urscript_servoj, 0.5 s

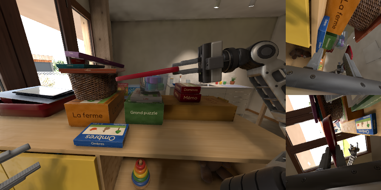R joints 119 113 -60 118 137 -67 77, 281 -360 290, 79 59 -16, -14 -9 -99, 13. L joints 104 52 -123 112 -126 -32 -52, 452 32 65, 24 -97 7, 7 9 99, 53. Torso joints 471. Camera 110 -62 292, 72 -64 -27, -66 -75 0
servoj([2.0809, 1.9755, -1.0469, 2.0655, 2.3989, -1.1703, 1.3371]) # right
rq_move(225) # right
servoj([1.8227, 0.9105, -2.1420, 1.9610, -2.1983, -0.5621, -0.9058]) # left
rq_move(131) # left
set_torso([0.471])

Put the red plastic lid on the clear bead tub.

servoj([1.9467, 1.8205, -0.8265, 2.0010, 2.0277, -1.1354, 1.6553]) # right
rq_move(234) # right
servoj([1.8175, 0.8413, -2.2410, 1.6084, -2.3628, -0.7453, -0.7573]) # left
